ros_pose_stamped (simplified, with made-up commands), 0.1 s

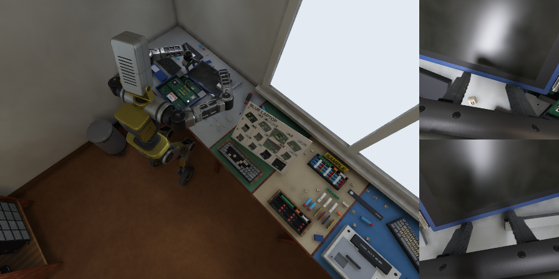R 567 -210 24, 12 2 -99, 98 -13 11, 60. L 612 126 40, 12 4 -99, -98 14 -12, 60. Base. Camera -298 -665 1268, 34 24 -91, 54 -84 -2
right_pose: {position: {x: 0.5670, y: -0.2101, z: 0.0244}, orientation: {x: 0.751, y: 0.657, z: 0.050, w: 0.032}}
right_gripper: {position: 0.0597}
left_pose: {position: {x: 0.6124, y: 0.1264, z: 0.0397}, orientation: {x: -0.655, y: 0.752, z: -0.027, w: 0.059}}
left_gripper: {position: 0.0598}
base: {forward: 0.0000, left: 0.0000, turn_left: 0.000}

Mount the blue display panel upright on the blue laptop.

right_pose: {position: {x: 0.5680, y: -0.1899, z: 0.0436}, orientation: {x: 0.741, y: 0.668, z: 0.068, w: 0.020}}
left_pose: {position: {x: 0.6082, y: 0.1051, z: 0.0547}, orientation: {x: -0.646, y: 0.761, z: -0.042, w: 0.043}}
base: {forward: 0.0000, left: -0.0002, turn_left: -0.001}
